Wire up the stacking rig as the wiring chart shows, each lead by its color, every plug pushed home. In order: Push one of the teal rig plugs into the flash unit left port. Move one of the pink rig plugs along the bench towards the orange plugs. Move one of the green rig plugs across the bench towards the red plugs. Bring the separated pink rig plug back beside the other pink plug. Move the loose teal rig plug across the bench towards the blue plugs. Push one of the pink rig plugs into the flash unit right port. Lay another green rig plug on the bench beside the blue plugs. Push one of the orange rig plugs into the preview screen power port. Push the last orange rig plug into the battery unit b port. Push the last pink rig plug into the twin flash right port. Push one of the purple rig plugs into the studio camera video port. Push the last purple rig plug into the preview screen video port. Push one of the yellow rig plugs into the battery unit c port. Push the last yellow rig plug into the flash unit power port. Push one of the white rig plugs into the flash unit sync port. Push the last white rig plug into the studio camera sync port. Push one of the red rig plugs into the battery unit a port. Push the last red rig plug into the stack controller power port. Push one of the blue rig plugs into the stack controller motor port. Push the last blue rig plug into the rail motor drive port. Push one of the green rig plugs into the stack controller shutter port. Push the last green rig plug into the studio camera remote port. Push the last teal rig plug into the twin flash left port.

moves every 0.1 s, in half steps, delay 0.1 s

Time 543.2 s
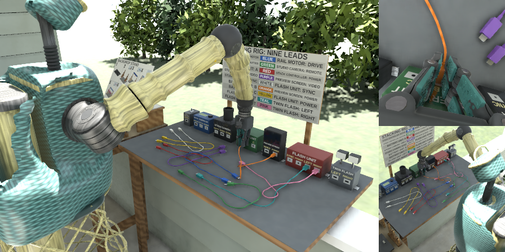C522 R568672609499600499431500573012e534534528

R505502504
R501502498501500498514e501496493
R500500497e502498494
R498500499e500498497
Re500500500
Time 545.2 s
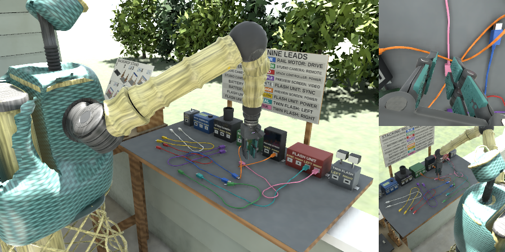C522 R569667565500600501404501471026e545530476

R503512457497470500500e511518451
R504512471498486499500e505510473
R502506486500494500500e501504490
hold
hold
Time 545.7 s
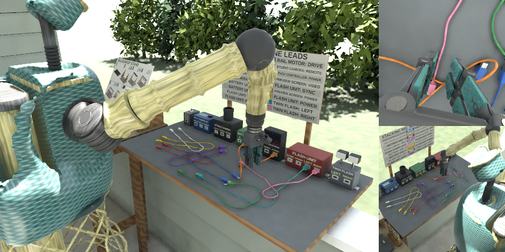C522 R570670556500600500412500452026e546533469

hold
R503516503500500500490
R506532505
R505532504
R503524503
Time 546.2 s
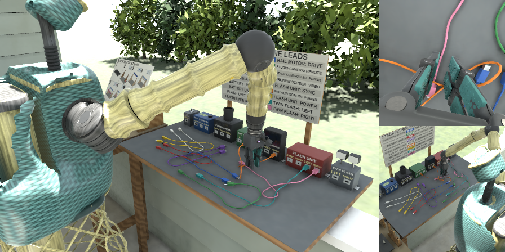C522 R571674557500600500412500452016e547535472

R502518501
R499518502
R497518500e506512505
R500514500e506510502
R500508500e503506503
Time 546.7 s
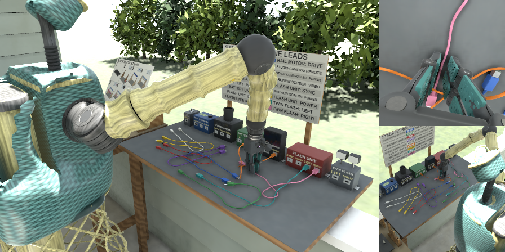C522 R571680557500600500412500452016e549538474

Re500502503
R497502500500500500492
R497502500500500500484
hold
hold
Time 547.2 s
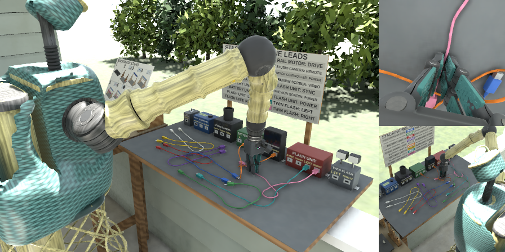C522 R571680557500600500412500452004e549538474

R500500500
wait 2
R515496507
R534494513
R558494518500502500500
R575496514500504500500e512530505
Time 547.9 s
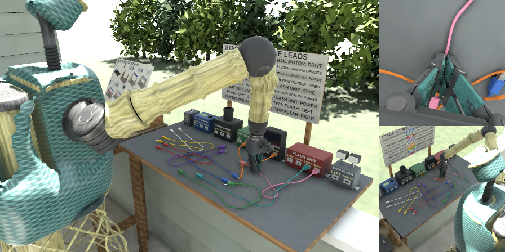C522 R576680559500600500412500452004e550541475

R577498490500508500500e512528486
R569500460500514497500e508518467
R554496438500524497500
R540498426500532500500
R529498430500534500500
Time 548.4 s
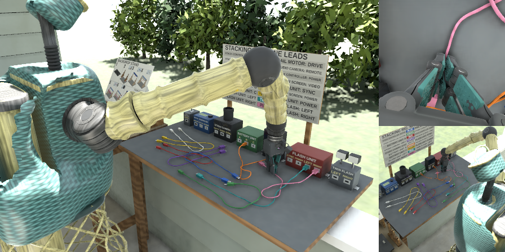C522 R595679550500600500406500466004e551545466

R520500438498532499500
R512498455498524499500
R506498471500516500500e497498479
R502498486500508500500e499502489
Re500500497
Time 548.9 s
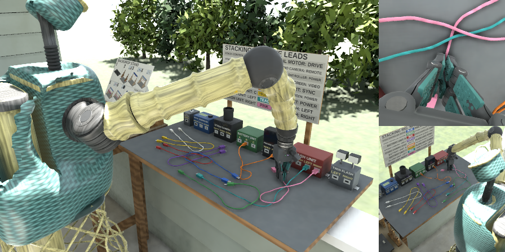C522 R599679537500600501401500488004e550544459

hold
R499498502498500499500
hold
hold
R499500502
